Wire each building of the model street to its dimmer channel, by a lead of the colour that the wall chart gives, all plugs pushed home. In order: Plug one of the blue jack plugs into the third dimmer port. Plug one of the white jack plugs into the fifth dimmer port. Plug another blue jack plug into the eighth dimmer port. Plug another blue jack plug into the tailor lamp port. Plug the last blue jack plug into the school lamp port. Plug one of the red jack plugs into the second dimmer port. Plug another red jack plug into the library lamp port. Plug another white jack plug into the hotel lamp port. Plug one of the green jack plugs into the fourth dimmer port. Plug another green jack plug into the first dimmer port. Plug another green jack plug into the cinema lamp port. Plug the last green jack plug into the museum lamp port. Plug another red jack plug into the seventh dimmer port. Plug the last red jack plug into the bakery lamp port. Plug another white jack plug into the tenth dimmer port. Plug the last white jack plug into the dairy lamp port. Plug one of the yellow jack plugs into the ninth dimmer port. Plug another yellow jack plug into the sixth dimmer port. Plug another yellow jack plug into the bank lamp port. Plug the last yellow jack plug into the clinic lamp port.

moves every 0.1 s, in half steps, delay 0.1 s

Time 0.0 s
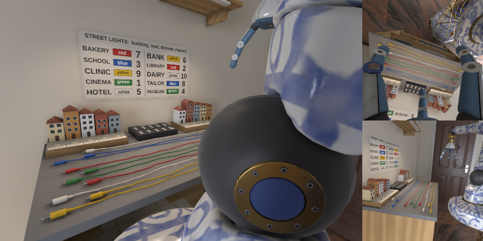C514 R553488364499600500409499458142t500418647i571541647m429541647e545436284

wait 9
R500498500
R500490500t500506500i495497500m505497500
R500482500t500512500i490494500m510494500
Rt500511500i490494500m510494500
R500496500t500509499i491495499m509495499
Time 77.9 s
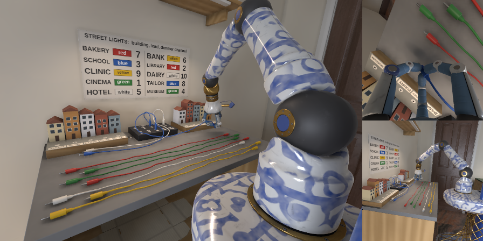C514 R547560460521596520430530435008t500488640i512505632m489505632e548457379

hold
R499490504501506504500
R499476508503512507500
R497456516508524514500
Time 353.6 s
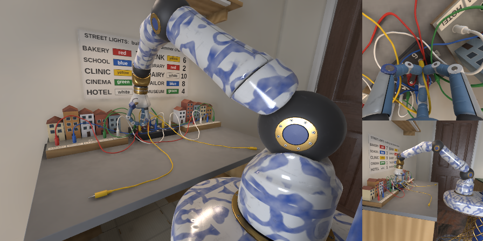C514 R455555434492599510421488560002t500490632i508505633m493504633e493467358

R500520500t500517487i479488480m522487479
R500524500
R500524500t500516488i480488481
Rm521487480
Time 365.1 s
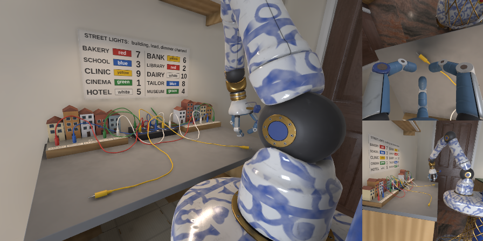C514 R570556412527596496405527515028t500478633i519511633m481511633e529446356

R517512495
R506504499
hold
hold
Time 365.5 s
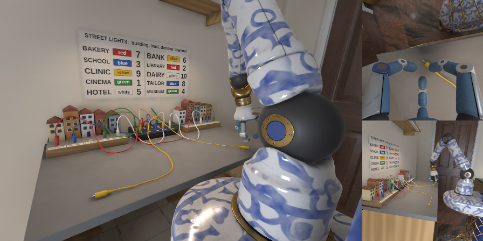C514 R574559412528596496405529513028t500478633i519511633m481511633e529447357

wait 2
R492500500
R483500503500498500500
R474498505
R472498507498498500500
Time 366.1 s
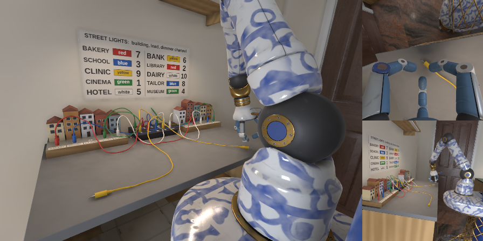C514 R572559412529596496405529513028t500478633i519511633m481511633e528447357

R479498504
R487500502
hold
hold
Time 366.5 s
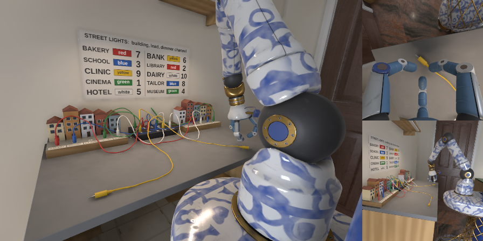C514 R568558413529596496405529512028t500478633i519511633m481511633e526447357

hold
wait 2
R502504500500504500500
R506512501502508500500
R510520500502512500500
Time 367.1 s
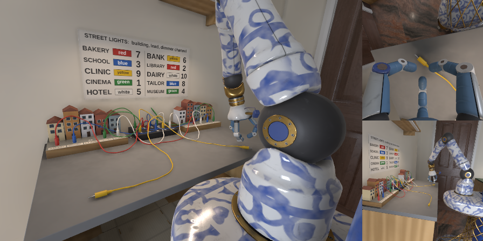C514 R568559413529596495405529514028t500478633i519511633m481511633e526447357

R513526498500516500500
R512530500500514500500
R510530500500510498500
R506526499502508498500
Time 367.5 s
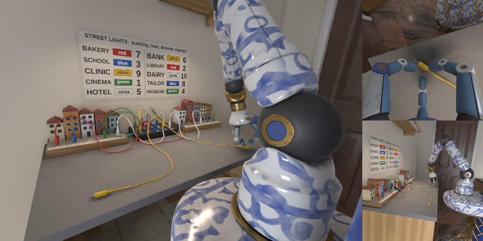C514 R570566413529596492408530524028t500478633i519511633m481511633e526451363

R504520501502504500500
R502516500
R500510500
R500504500
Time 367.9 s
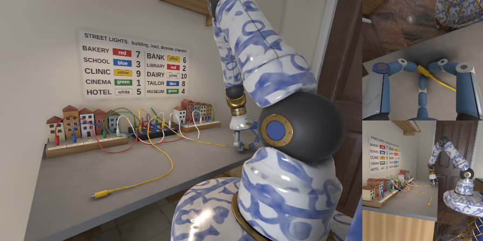C514 R571569413528596493408529526028t500478633i519511632m480511632e526453365

hold
hold
Ri501501501m501501501
Rt500505500i497498501m504498501
R500502500500502500500
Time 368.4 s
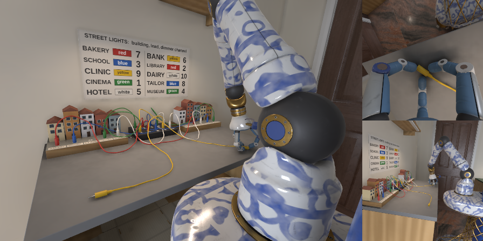C514 R571569413528596493408529526027t500478633i519511632m481511632e526453365

Rt500505500i496498501m504498500
Rt500499500i496498500m505498500
Ri496498500m505498500
Ri496498500m505498500
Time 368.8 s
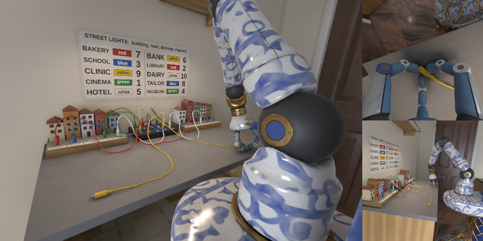C514 R571569413528596492408529527018t500483632i515508633m485508633e526453365

Ri496498500m504498500
Rt500503498i496498497m504498497
R500498498t500509495i489494491m512494491
R500492498t500515491i482491484m518490483
R500480500t500514491i481490483m519490482
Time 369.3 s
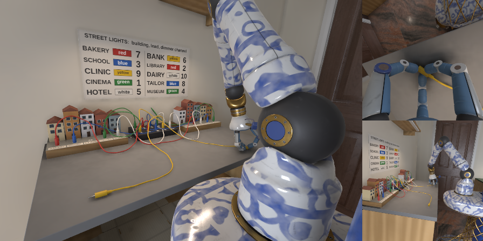C514 R571569413528596492408529527012t500484631i512506632m489506632e526453365

R500470500
R500468500m519490483
R500468500
R502474500
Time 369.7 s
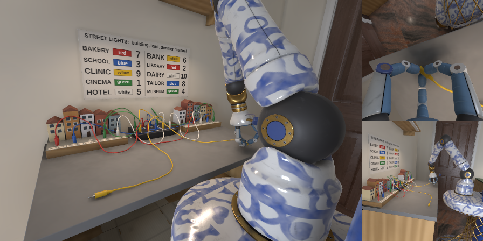C514 R571564413528596493408529526010t500485631i511505631m489505631e527450362

R500480500
R500488500
R500496500
hold
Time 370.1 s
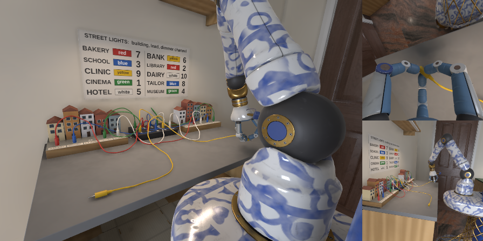C514 R571560413528596493408529526010t500485631i511505631m489505631e527448360

hold
Rt500506506i485493488m515493488
Rt500507506
hold
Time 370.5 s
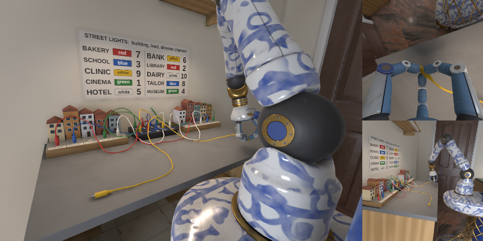C514 R571560413528596492408529526010t500486635i512505631m489505631e527448360

Rt500506501i484495488
Rt500506500
Rt500506499
hold
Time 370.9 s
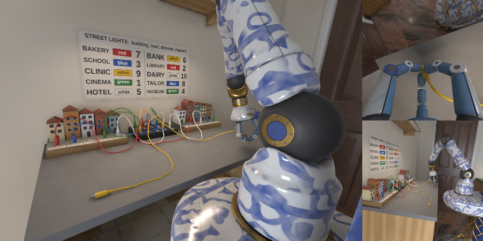C514 R571560413528596492408529526008t500488640i512504631m489504631e527448360

hold
hold
R493490507502502500500
R483478515504504503500
R468458528507508507500
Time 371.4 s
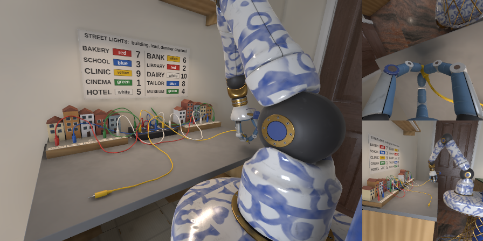C514 R570559413528596493408529527008t500488640i512504631m489504631e527448359

R454440544512510513500
R439430557515514517500e501488484
R429430567516516522500e497496493
R421442576516518524500
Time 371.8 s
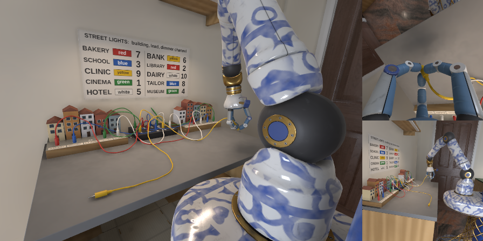C514 R559546424518598500409517537008t500488640i512504631m489504631e527445355

R416452581516520524500
R412470582515520526500
R409484585517520528500
R409494587517520528500
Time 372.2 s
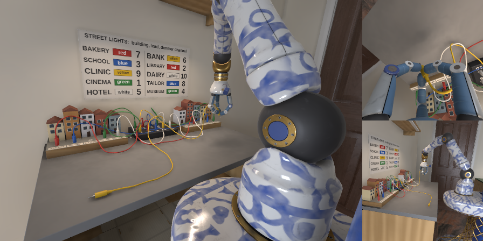C514 R542537439504600508413499549008t500488640i512504631m489504631e526448359

R409500585516520530500
R407504587516518530500
R413510584514518529500
R429536569511516527500
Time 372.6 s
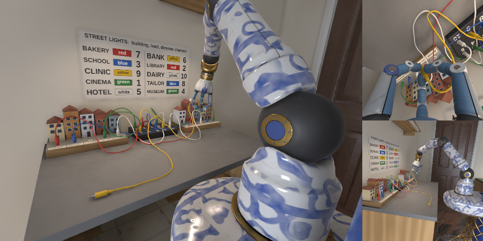C514 R520537460484597520425475561008t500488640i512504631m489504631e524457370

R449562551510514522500e491540535
R474568527507510516500
R492562509
R502542500504502503500
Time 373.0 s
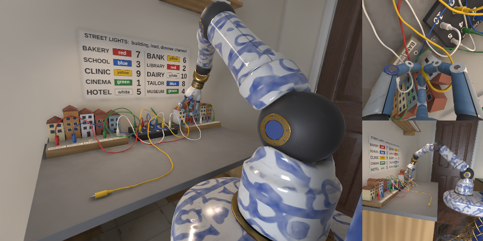C514 R510548469473593526435463566008t500488640i512504631m489504631e523464376

R500522500
R500508500
hold
hold
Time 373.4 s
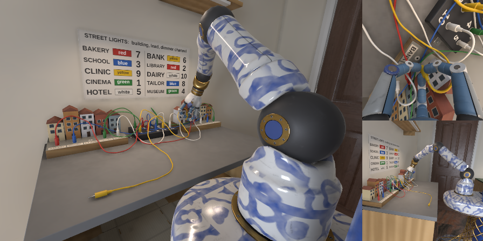C514 R510553469473592527435461566008t500488640i512504631m489504631e523465376

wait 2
R500502498
R501506494
R500510492498500498500
R498514489497500495500
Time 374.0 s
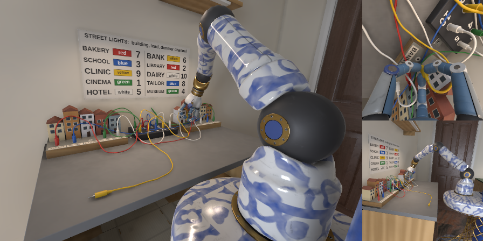C514 R510553468473592527435461566008t500488640i512504631m489504631e523465376

R499514496
R501512506
R500510510
R500508508
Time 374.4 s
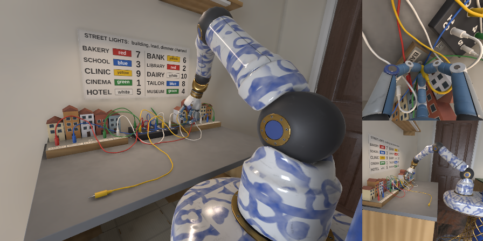C514 R510556468475593526434464566008t500488640i512504631m489504631e522466377

R501508504
R500508502
R500510500
R500512500
